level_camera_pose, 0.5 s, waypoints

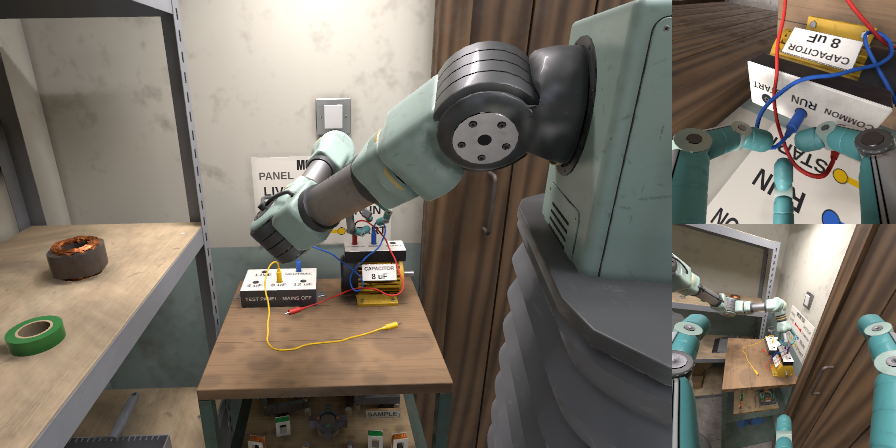R 609 39 736, -96 9 28, 29 29 91, 142, tips 0 -82 147, 71 41 147, -71 41 147. L 85 370 984, 40 84 36, -64 54 -55, 23, tips 0 19 133, 17 -10 133, -17 -10 132. Base. Camera 558, -1 35 94, 100 2 0
R652510434404509528529529591142t500500500i500500500m500500500 L521592496540584536436554445023t500500500i500500500m500500500 B500500500

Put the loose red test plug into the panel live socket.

R653510434 L513588488538585536428552454030t500504500i502498500m496499500 B500499500
